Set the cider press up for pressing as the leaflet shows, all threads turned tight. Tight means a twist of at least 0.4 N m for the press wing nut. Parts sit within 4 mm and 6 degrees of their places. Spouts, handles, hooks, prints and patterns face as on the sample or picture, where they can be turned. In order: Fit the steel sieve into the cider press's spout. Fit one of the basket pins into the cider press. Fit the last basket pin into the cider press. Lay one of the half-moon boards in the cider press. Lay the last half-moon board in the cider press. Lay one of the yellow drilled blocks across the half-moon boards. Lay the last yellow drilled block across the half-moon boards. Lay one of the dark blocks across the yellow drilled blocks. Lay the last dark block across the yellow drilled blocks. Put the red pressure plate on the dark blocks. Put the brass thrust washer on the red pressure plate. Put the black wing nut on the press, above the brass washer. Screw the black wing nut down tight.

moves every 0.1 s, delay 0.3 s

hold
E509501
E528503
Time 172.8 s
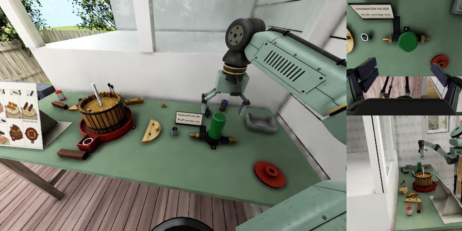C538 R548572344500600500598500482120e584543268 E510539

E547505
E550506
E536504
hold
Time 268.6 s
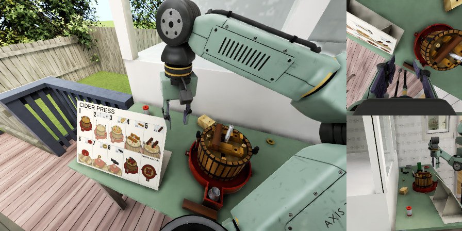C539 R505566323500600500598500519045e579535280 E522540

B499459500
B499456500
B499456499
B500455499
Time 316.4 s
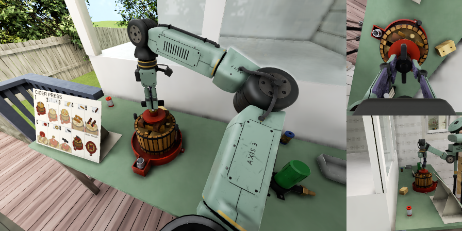C539 R481575361500600500492500600036e552538311 E522540

R500500500500552500500e501503501
R500500500501553500500
R500500500501554500500e501502500
R500500500501555500500
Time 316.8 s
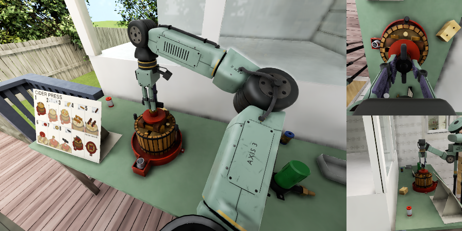C539 R481575361500600500538500593036e552538311 E522540

R500500500500550500500e501503501
R500500500500543500500
R500500500500525500500
R500500500500509500500
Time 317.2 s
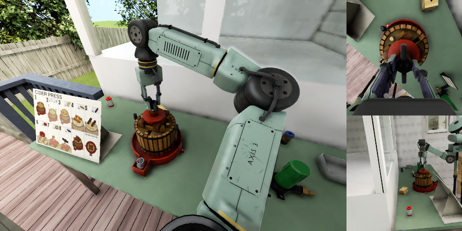C539 R481575361500600500592500539036e552538311 E522540

hold
hold
R500501500500500500530
hold
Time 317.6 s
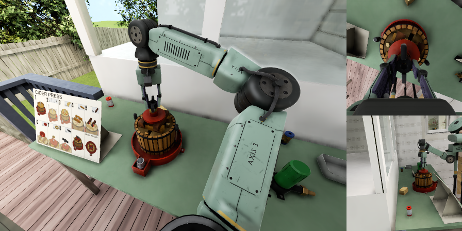C539 R481575361500600500600500508036e553538311 E522540

hold
hold
hold
hold
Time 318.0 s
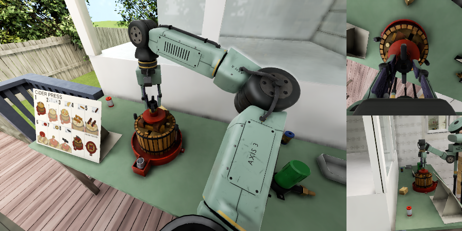C539 R481575361500600500600500508043e553538311 E522540

hold
hold
R500500498500500500526
R498499490
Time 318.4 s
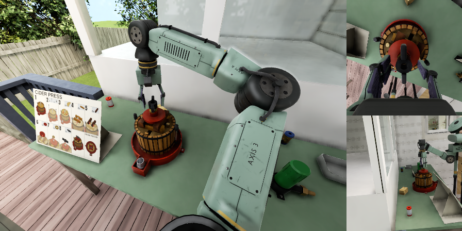C539 R481575361500600500600500508066e553538311 E522540

R494499480500499500500
R482499471500496500500e499503503
R470499469500493500500e490508512
R460501480500491500500
R457501495500491500500
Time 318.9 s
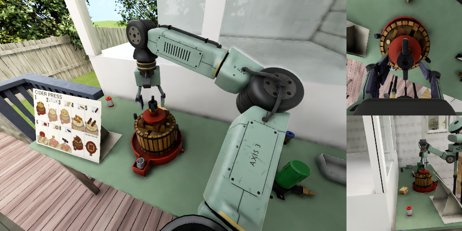C539 R480575356500600500600500509079e554537310 E522540

R462501512500492500500
R471501524500491500500
R488501533500491500500
R504501536500491500500e489506507
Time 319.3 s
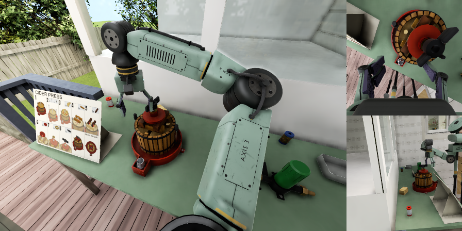C539 R465575348500600500598500520092e546539316 E522540

R521500532500491500500e504505501
R532500521501492500500e518505496
R539500506501492501500e530503489
R541501491500491500500e537499482
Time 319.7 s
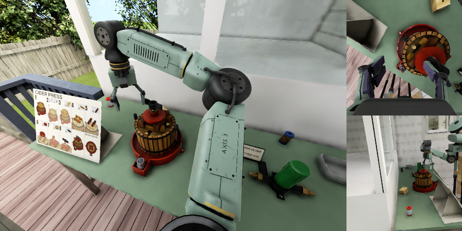C539 R460576362501600500594499534092e536542322 E522540

R535501476500491500500e538498479
R525500464500491500500
R510500458500492499500
R495500458499492499500
